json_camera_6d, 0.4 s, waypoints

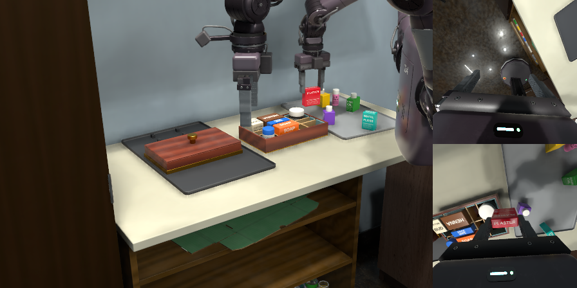R 323 -191 1829, 4 92 39, 94 -16 30, 58. L 66 -68 1068, 4 92 38, 17 -39 91, 110. Base. Camera 682, -4 -92 -39
{"right": {"position": [0.323, -0.191, 1.829], "rotation": [-0.337, -0.353, 0.873, 0.941, -0.163, 0.297], "gripper": 0.058}, "left": {"position": [0.066, -0.068, 1.068], "rotation": [-0.985, -0.029, 0.170, 0.168, -0.385, 0.907], "gripper": 0.110}, "base": [0.000, 0.000, 0.000]}

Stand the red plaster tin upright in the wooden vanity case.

{"right": {"position": [0.295, -0.165, 1.777], "rotation": [-0.521, -0.314, 0.794, 0.853, -0.232, 0.468], "gripper": 0.056}, "left": {"position": [0.066, -0.069, 1.068], "rotation": [-0.985, -0.030, 0.170, 0.168, -0.385, 0.907], "gripper": 0.110}, "base": [0.000, 0.000, 0.000]}
